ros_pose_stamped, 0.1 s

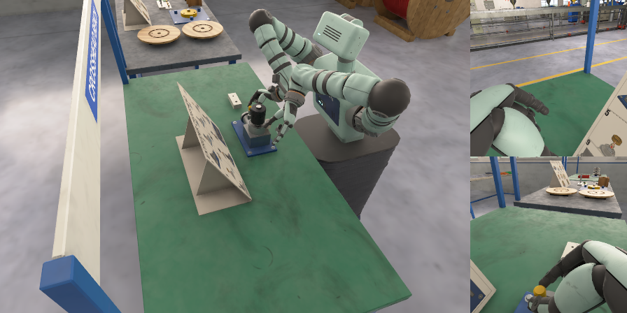R 423 -104 125, 69 1 -72, -1 -100 -2, 7, tips 13 24 104, 13 50 106, 5 37 53. L 474 204 244, 66 -5 -75, -7 -100 0, 48, tips 13 2 105, 13 -81 105, 5 -37 62. Base. Camera 799 834 849, -22 -67 -71, -95 30 1
right_pose: {position: {x: 0.4227, y: -0.1039, z: 0.1246}, orientation: {x: -0.927, y: 0.007, z: -0.374, w: 0.007}}
right_gripper: {position: 0.0071}
right_thumb: {thumb_x: 0.0131, thumb_y: 0.0242, thumb_z: 0.1045}
right_index: {index_x: 0.0134, index_y: 0.0504, index_z: 0.1056}
right_middle: {middle_x: 0.0054, middle_y: 0.0374, middle_z: 0.0530}
left_pose: {position: {x: 0.4738, y: 0.2038, z: 0.2444}, orientation: {x: 0.934, y: -0.033, z: 0.356, w: 0.013}}
left_gripper: {position: 0.0481}
left_thumb: {thumb_x: 0.0129, thumb_y: 0.0020, thumb_z: 0.1049}
left_index: {index_x: 0.0127, index_y: -0.0806, index_z: 0.1052}
left_middle: {middle_x: 0.0050, middle_y: -0.0367, middle_z: 0.0622}
base: {forward: 0.0000, left: 0.0000, turn_left: 0.000}

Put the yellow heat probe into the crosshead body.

right_pose: {position: {x: 0.4227, y: -0.1039, z: 0.1245}, orientation: {x: -0.927, y: 0.007, z: -0.374, w: 0.007}}
right_gripper: {position: 0.0120}
right_thumb: {thumb_x: 0.0139, thumb_y: 0.0205, thumb_z: 0.1045}
right_index: {index_x: 0.0124, index_y: 0.0554, index_z: 0.1055}
right_middle: {middle_x: 0.0054, middle_y: 0.0364, middle_z: 0.0570}
left_pose: {position: {x: 0.4739, y: 0.2037, z: 0.2443}, orientation: {x: 0.934, y: -0.034, z: 0.355, w: 0.013}}
left_gripper: {position: 0.0482}
left_thumb: {thumb_x: 0.0136, thumb_y: 0.0018, thumb_z: 0.1044}
left_index: {index_x: 0.0128, index_y: -0.0809, index_z: 0.1052}
left_middle: {middle_x: 0.0051, middle_y: -0.0367, middle_z: 0.0624}
